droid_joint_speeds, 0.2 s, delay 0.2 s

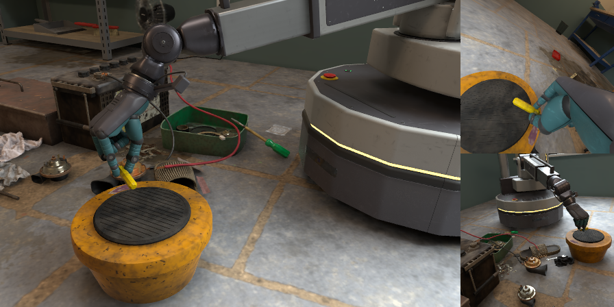R joints 0 78 158 21 -46 -26, 768 66 187, -4 8 -100, 95 31 -1, 0, tips 15 37 122, 16 60 122, 7 33 70, -8 28 65, -17 31 57. Torso joints 16. Camera 793 685 517, -31 -84 -45, -94 34 3

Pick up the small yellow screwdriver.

[-0.24, -0.06, 0.022, 0.08, 0.08, -0.02, 1.00, 0.000, 0.000, 0.000, 0.000, 0.000, 0.000, 0.000, 0.000, 0.000, 0.000, 0.000, 0.000, 0.000, 0.000, 0.000, 0.000]
